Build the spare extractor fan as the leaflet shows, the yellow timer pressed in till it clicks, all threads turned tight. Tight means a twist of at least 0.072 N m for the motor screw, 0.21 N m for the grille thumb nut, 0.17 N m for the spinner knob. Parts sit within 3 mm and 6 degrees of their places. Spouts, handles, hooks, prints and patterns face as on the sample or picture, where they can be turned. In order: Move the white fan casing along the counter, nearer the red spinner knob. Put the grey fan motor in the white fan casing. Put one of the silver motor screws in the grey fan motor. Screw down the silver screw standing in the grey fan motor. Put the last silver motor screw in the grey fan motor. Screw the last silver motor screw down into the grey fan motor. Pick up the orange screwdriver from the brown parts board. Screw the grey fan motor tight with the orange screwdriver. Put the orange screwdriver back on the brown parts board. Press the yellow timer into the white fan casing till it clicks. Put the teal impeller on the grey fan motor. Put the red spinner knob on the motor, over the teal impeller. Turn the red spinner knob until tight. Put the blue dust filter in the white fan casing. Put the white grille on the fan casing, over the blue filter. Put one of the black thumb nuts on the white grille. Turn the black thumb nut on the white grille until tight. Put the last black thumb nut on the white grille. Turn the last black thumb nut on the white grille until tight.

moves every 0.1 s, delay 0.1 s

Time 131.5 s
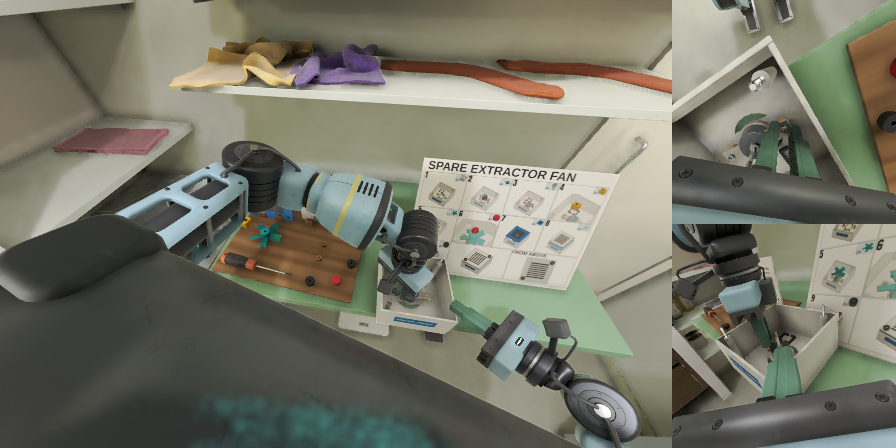C548 R565619298442525577580500560000e586623181 L538633316500600502425499566013e465561329

L500501500500451500500
L500500500500458500500
L500501500500468500500
L500501500500482500500
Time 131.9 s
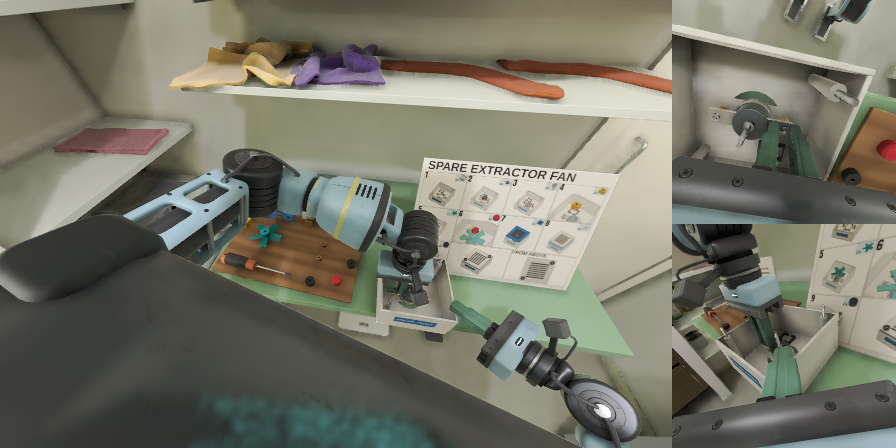C548 R565619298442525577580500560000e586623181 L538634316500600503400500499013e464564329

hold
hold
L501500500500500500487
hold
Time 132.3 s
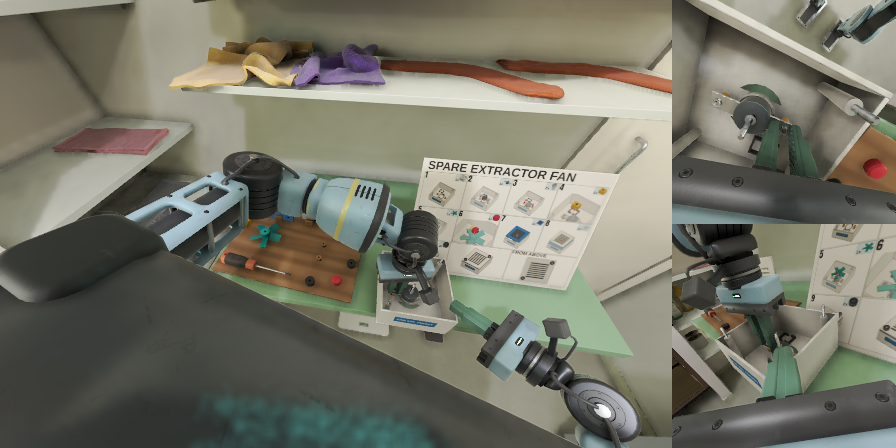C548 R565619298442525577580500560000e586623181 L538634316500600503400500493013e464564329

hold
hold
L500500500500503500500
L500500500500513500500
